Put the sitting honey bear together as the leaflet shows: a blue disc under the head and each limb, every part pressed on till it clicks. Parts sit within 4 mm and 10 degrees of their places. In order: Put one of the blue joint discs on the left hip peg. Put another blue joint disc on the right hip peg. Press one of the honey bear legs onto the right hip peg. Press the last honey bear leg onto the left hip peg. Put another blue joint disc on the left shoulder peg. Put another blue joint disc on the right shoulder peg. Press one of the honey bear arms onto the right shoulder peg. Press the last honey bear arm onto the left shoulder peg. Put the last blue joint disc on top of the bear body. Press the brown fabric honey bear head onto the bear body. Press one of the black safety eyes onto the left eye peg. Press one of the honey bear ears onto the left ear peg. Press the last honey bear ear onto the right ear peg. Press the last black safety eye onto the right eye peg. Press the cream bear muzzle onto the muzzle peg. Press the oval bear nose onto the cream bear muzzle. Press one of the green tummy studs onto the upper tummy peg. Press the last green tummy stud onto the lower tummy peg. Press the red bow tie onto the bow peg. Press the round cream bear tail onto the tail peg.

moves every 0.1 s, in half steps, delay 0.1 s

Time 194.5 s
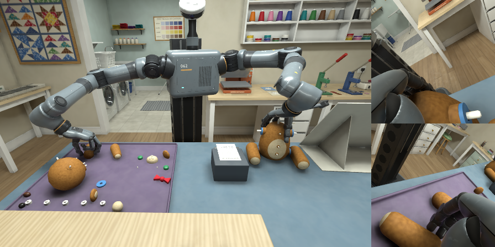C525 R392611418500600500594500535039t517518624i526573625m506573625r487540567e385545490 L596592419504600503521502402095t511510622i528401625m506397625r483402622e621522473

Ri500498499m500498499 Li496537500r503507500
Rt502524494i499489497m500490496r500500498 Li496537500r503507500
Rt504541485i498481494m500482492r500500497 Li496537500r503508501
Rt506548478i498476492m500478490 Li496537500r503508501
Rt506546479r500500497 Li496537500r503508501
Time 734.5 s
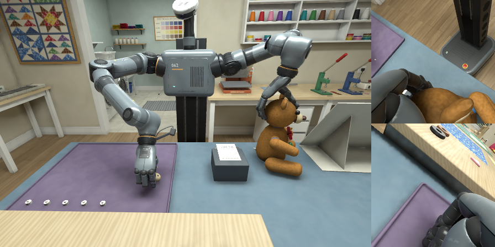C525 R470615371500600500497500400000t524544581i523547624m506544575r487540567e409531451 L589564414542590491586458472096t516514621i529397624m506394623r483402621e625504488

R502498514 Lr502508501
R503498516 Lt502453501m500525500r502508501
R503498516 Lr502508501
R502486512 Lr502508501
R500464503 Lr502507500
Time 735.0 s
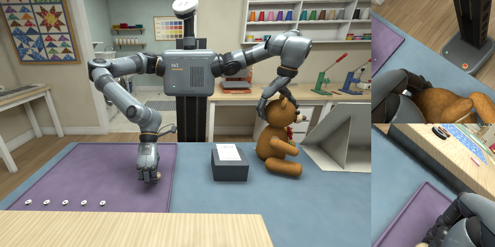C525 R470614376500600500497500400000t524544581i523547624m506544575r487540567e407530452 L589564414542590491586458472096t516514621i529397624m506394623r483402621e625504488

R499452498 Lr502507500
R499452498 Lr502507500
R500464497 Lr502508501
R499484498 Lr502508501
R500498500 Lr502508501
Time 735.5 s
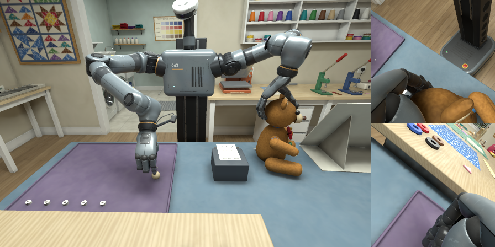C525 R470604376500600500497500400000t524544581i523547624m506544575r487540567e405525453 L589564414542590491586458472096t516514621i529397624m506393623r483402621e625504488

Lr502508501
Lt502453501r502508501
R498496513 Lr502508501
R490490532 Lr502508500
R486496546 Lr502507500
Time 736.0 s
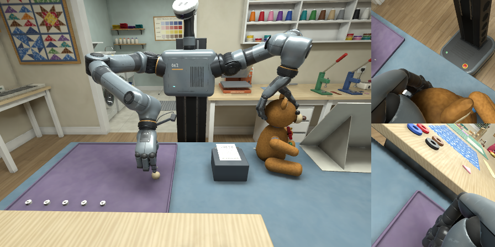C525 R470603378500600500497500400000t524544581i523547624m506544575r487540567e405524454 L589564414542590491586458472096t517514621i529397624m506393623r483402621e625504488

R486510554 Lr502508500
R489516543 Lr502508501
Lr502508501
R500502503 Lr502508501
Lr502508501
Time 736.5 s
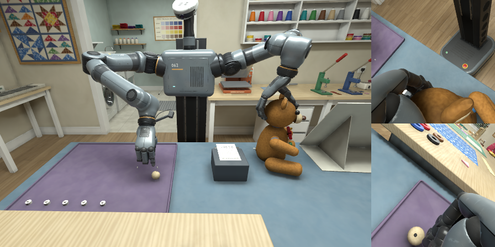C525 R467604387500600499497499400000t524544581i523547624m506544575r487540567e399523459 L589564414542590491586458472096t517514621i529397624m506393623r483402621e625504488

Lr502508501
Lr502508501
R500512500 Lr502508500
R500532500501500502500 Lr502507500
R498540501 Lr502508500
R500536500 Lr502508501
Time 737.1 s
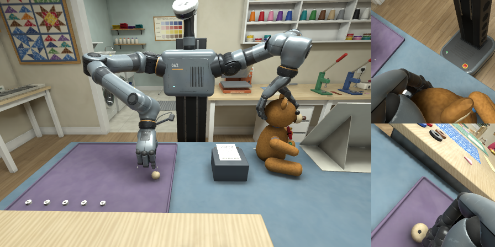C525 R467609387500600501497500400000t524544581i523547624m506544575r487540567e400524458 L589564414542590491586458472096t517514621i529397624m506393623r483402621e625504488

R500530500 Lr502508501
R500522500 Lr502508501
R500514500 Lr502508501
Lr502508501
Lr502508501
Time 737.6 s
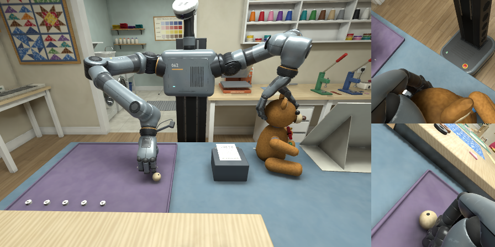C525 R468615387500600500497500400000t524544581i523547624m506544575r487540567e401528457 L589564414542590491586458472096t517514621i529397624m506393623r483402621e625504488

Lr502508500
Lr502507500
Li496540501r502507500
Lr502508501
Lr502508501
Lr502508501
Lr502508501
Lr502508501
Lr502508501
Lr502508500
Lr502507500
Lr502508500
R502498493 Lr502508501
R505498488 Lr502508501
R505498485 Lr502508501
R505498485 Lr502508501
R507498484 Lr502508501
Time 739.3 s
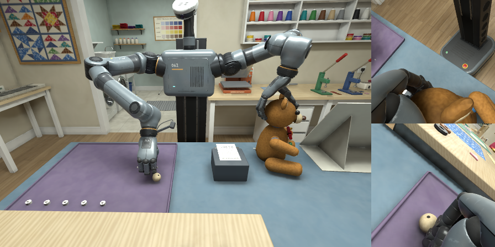C525 R468615385499600500497500400000t524544581i523547624m506544575r487540567e402528456 L589564414542590491586458472096t517514621i529397624m506393623r483402621e625504488

R505490488 Lr502508501
R503472495 Lr502508500
R500456500 Lr502507500
R498450504 Lr502508500
R498458504 Lr502508501
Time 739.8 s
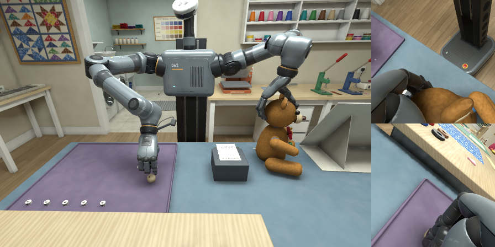C525 R469609383500600500497500400000t524544581i523547624m506544575r487540567e403526456 L589564414542591491586458472096t517514621i529397624m506393623r483402621e625504488

R500476500 Lr502508501
Lr502508501
R500500500 Lr502508501
Lr502508501
Ri500501500 Lr502508501
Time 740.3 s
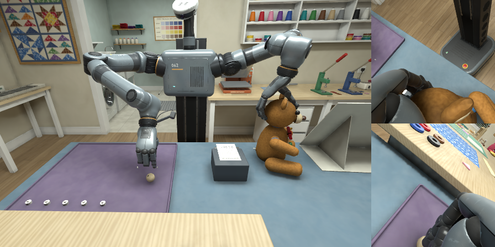C525 R469603383500600500497500400000t524544581i523547624m506544575r487540567e402523457 L589564414542590491586458472096t517514621i529397624m506393623r483402621e625504488

Rt500501508i501512503 Lr502508500
Rt497489531i503532505 Lr502507500
Rt494464542i504546502 Lr502508500
Rt494446531i504547497 Lr502508501
Rt497458513i503531495 Lr502508501
Rt499475500 Lr502508501
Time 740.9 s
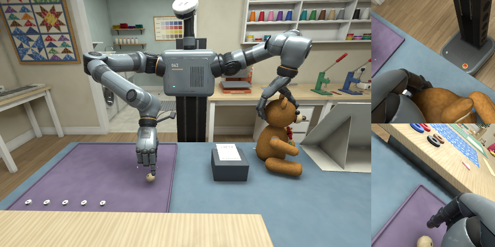C525 R469603383500600500497500400036t518514622i527588628m506544575r487540567e402523457 L589564414542590491586458472096t517514621i529397624m506393623r483402621e625504488

Rt500489498 Lr502508501
Lr502508501
Lr502508501
R500500500500498503500t500508502i500498501 Lr502508500
R504492499498494513500t499514502i499492501 Lr502507500
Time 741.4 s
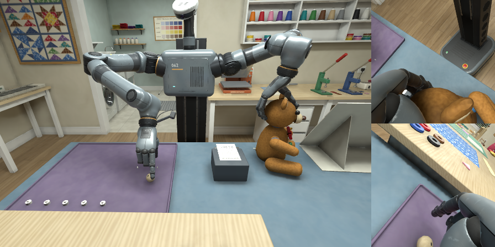C525 R469603383500600500497500400071t517487622i529605624m506544575r487540567e402523457 L589564414542590491586458472096t517514621i529397624m506393623r483402621e625504488

R511482501494488526500t500517501i499489501 Lr502508500
R520484502489480543500t500512500i499489500 Lt501453501r502508501
R525492502490476556500t500510500i499488500 Lr502508501
R528500502488474563500t500507500i499488500 Lr502508501
R528508502486474564500t500509500i499488500 Lr502508501
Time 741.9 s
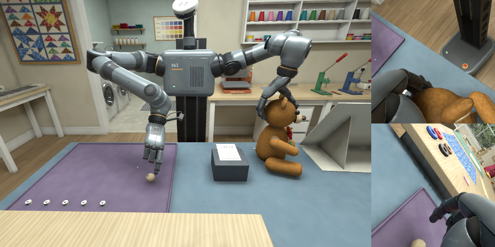C525 R472600383470595492512496401044t517506624i528590625m506544575r487540567e410520450 L589564414542590491586458472096t517514621i529397624m506393623r483402621e625504488

R525518502486474561500t500505500i500499500m500500499 Lr502508501
R524524503487474559500t500510499i500496500m500500498r500500498 Lr502508501
R518526503489480549500t499500500i500497500m500501500r500501500 Lr502508500
R511526501493486535500t500497500i500498500m500500501r500500501 Lr502507500
R506518500496492520500t500504500i499492499m500500499r500500499 Lr502508500
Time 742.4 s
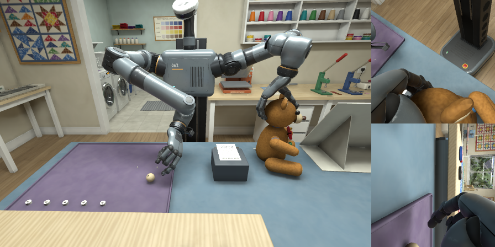C525 R477604383429564471537498407028t517517623i527580625m506544574r487540566e432520441 L589564414542591491586458472096t517514621i529397624m506393623r483402621e625504488

Rt500501500i500498500m500499500r500499500 Lr502508501
Rt500508499i499492499m500500498r500500498 Lr502509501
Rt500497500i500503500m500500501r500500501 Lr502508501
R499500498 Lr502508501
R484508490 Lr502508501
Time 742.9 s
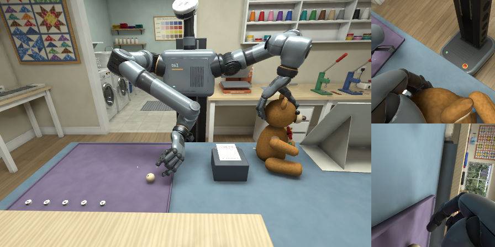C525 R477606383425557467540500408022t517519623i526573624m506544574r487540565e436521440 L589564414542590491586458472096t517514621i529397624m506393623r483402621e625504488

R463520479 Lr502508501
R455526475 Lr502508501
R458528478502500499500 Lr502508500
R467522483 Lr502507500
R478514490 L500500500r502507500
